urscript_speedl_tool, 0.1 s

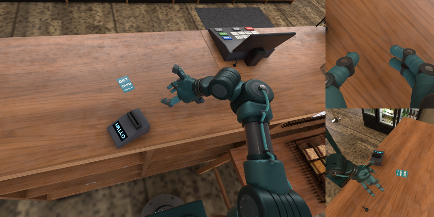R 112 571 397, -51 79 34, 47 -8 88, 46, tips 0 -41 145, 35 102 129, 12 23 147, -12 23 147, -35 102 129. Camera 654, 13 86 49, 99 -15 0

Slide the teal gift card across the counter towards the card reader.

speedl(in_tool([0.127, 0.019, 0.110, 0.15, 0.09, -0.34]), a=5)
rq_move(196)
set_thumb([0.000, 0.033, 0.000])
set_index([0.000, 0.000, 0.000])
set_middle([0.000, 0.015, 0.001])
set_ring([0.000, 0.015, 0.001])
set_little([0.000, 0.000, 0.000])
